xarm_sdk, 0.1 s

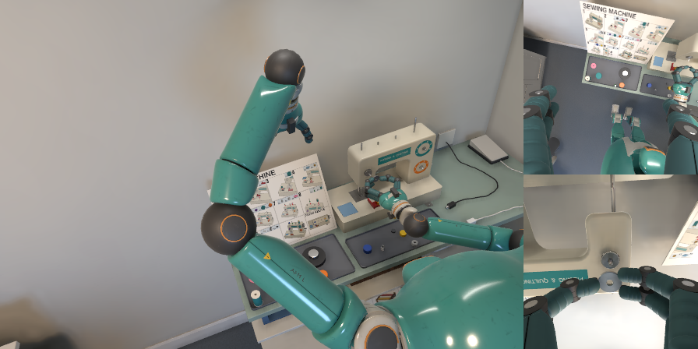R 593 -127 209, 100 -1 0, 1 100 0, 20, tips 0 -21 129, 12 15 130, -12 16 131. L 423 230 601, 27 6 -96, 14 -99 -2, 126, tips 0 75 145, 12 -74 147, -12 -74 147. Base. Camera -246 401 1136, 75 -13 -65, -30 -94 -17
right.set_servo_cartesian([592.7, -127.3, 208.6, 123.3, 90.0, 122.9])
right.set_gripper_position(132)
right.move_thumb(0.0, -20.7, 129.2)
right.move_index(11.5, 15.5, 130.3)
right.move_middle(-11.5, 16.4, 130.6)
left.set_servo_cartesian([423.2, 230.2, 601.3, -178.5, -16.2, 7.8])
left.set_gripper_position(850)
left.move_thumb(0.0, 75.1, 145.4)
left.move_index(11.5, -74.1, 146.5)
left.move_middle(-11.5, -74.1, 146.5)
base.move(0.0, 0.0, 0.0)

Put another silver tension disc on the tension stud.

right.set_servo_cartesian([597.4, -127.1, 206.9, 129.6, 89.9, 129.0])
right.set_gripper_position(33)
right.move_thumb(0.0, -17.9, 128.1)
right.move_index(11.5, 13.6, 129.5)
right.move_middle(-11.5, 13.4, 129.3)
left.set_servo_cartesian([423.3, 230.2, 601.2, -178.5, -16.2, 7.8])
